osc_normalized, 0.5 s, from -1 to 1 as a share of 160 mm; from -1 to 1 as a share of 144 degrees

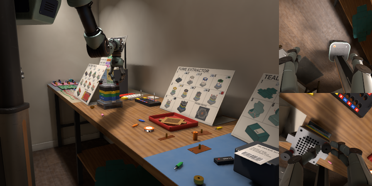R 572 -282 179, 0 0 -100, -27 -96 1, 25, tips 0 -21 145, 12 20 146, -12 21 146. L 367 309 222, 0 0 -100, 0 -100 0, 126, tips 0 75 145, 12 -74 147, -12 -74 147. Base. Camera -797 -615 350, 97 13 -18, 14 -99 0

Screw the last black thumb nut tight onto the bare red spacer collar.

[-0.008, -0.010, -0.001, 0.003, 0.002, 0.426, 0.58, 0.000, -0.006, 0.000, 0.000, 0.000, 0.000, 0.000, 0.000, 0.000, 0.000, 0.000, 0.000, 0.000, 0.000, 0.000, -1.00, 0.000, 0.000, 0.000, 0.000, 0.000, 0.000, 0.000, 0.000, 0.000, 0.000, 0.000, 0.000]
